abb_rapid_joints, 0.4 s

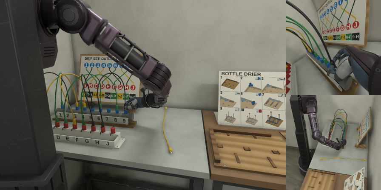R joints 6 53 -28 67 142 -57 -40, 400 -264 97, -16 87 -47, 98 19 2, 3, tips 16 27 90, 16 48 91, 6 38 53, -9 36 47, -18 35 42. Torso joints 792. Base. Camera -514 -352 420, 96 -1 -27, -1 -100 -1
MoveAbsJ [6.2,53.2,-28.2,67.1,141.9,-57.1,-40.4], vmax, fine, tool0;
g_MoveTo 2.7;
Set_thumb [15.9,27.5,90.1];
Set_index [16.1,48.0,91.3];
Set_middle [5.6,37.6,52.7];
Set_ring [-8.5,35.9,46.7];
Set_little [-18.4,35.4,42.5];
Set_torso [791.7];
Set_base [0.0,0.0,0.0];

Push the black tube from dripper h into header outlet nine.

MoveAbsJ [6.2,52.7,-28.4,66.1,141.7,-57.6,-40.7], vmax, fine, tool0;
g_MoveTo 0.0;
Set_thumb [16.4,37.8,85.7];
Set_index [17.0,38.1,85.1];
Set_middle [5.7,37.4,53.1];
Set_ring [-9.0,35.3,47.2];
Set_little [-17.9,34.6,43.2];
Set_base [0.0,0.1,0.0];
